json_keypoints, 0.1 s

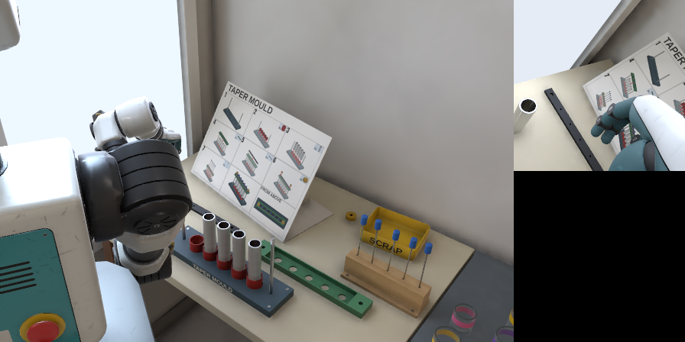R 556 -289 988, 0 -1 -100, 83 -56 1, 46, tips 15 16 124, 24 77 126, 7 78 126, -10 40 66, -21 39 60. Base. Camera -556 -111 1729, 77 -30 -56, -36 -93 1
{"arm": {"points": [555.2, -288.2, 1107.9, 528.1, -270.3, 987.7, 583.0, -307.4, 988.1], "thumb": [14.8, 16.3, 124.2], "index": [23.8, 77.4, 125.5], "middle": [6.5, 77.6, 125.5], "ring": [-9.6, 40.2, 65.7], "little": [-21.3, 38.8, 59.8]}, "base": [0.0, 0.0, 0.000]}

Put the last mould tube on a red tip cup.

{"arm": {"points": [605.3, -263.3, 1091.1, 576.6, -248.2, 971.0, 634.6, -279.4, 971.2], "thumb": [15.5, 16.2, 124.9], "index": [23.8, 77.5, 125.5], "middle": [6.5, 77.7, 125.5], "little": [-21.2, 38.7, 59.9]}, "base": [0.1, 0.0, 0.000]}
